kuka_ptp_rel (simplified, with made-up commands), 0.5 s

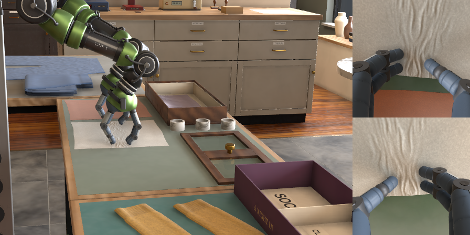R joints 14 -14 82 -5 -107 -7, 254 -272 17, 1 0 -100, 99 -12 1, 30, tips 0 -28 145, 12 19 147, -12 20 147. L joints -47 9 58 25 -98 37, 279 -59 17, 1 0 -100, -99 12 -1, 30, tips 0 28 145, 12 -19 147, -12 -19 146. Torso joints 815. Base. Camera -122 -1893 545, 31 91 -27, 95 -31 2

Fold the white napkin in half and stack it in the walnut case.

R: PTP_REL {A1 -0.05, A2 0.06, A3 -0.08, A4 0.02, A5 0.00, A6 0.05}
R: GRIP(9.1)
R: SET_thumb({thumb_x 0.0, thumb_y 13.2, thumb_z -3.6})
R: SET_index({index_x 0.0, index_y -8.3, index_z -3.4})
R: SET_middle({middle_x 0.0, middle_y -8.8, middle_z -3.3})
L: PTP_REL {A1 0.05, A2 0.05, A3 -0.12, A4 -0.01, A5 0.03, A6 -0.08}
L: GRIP(3.5)
L: SET_thumb({thumb_x 0.0, thumb_y -15.4, thumb_z -4.2})
L: SET_index({index_x 0.0, index_y 8.9, index_z -4.1})
L: SET_middle({middle_x 0.0, middle_y 9.6, middle_z -3.9})
